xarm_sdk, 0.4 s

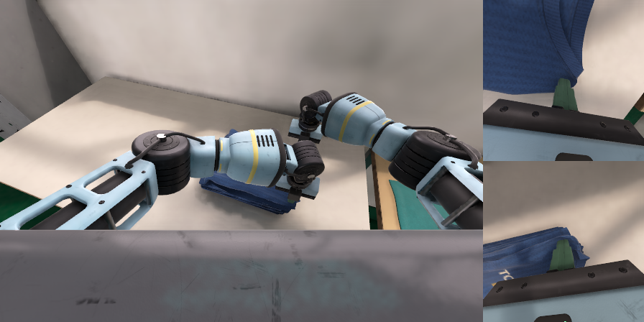R 581 -227 880, 1 0 -100, -35 -94 0, 0. L 367 -162 880, 2 -6 -100, -34 -94 5, 0. Base. Head 0 52. Camera 90 0 1433, 62 0 -79, 0 -100 0
right.set_servo_cartesian([581.5, -227.4, 880.1, -179.8, -0.3, -20.5])
right.set_gripper_position(0)
left.set_servo_cartesian([366.9, -162.3, 880.3, 177.2, -2.4, -19.7])
left.set_gripper_position(0)
base.move(0.0, 0.0, 0.0)
head.move(0.0, 52.0)

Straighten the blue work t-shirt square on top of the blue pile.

right.set_servo_cartesian([581.2, -227.7, 913.3, -180.0, 0.1, -20.5])
right.set_gripper_position(178)
left.set_servo_cartesian([367.1, -161.9, 912.9, 176.7, -2.3, -19.4])
left.set_gripper_position(178)
base.move(0.1, -0.2, 0.0)
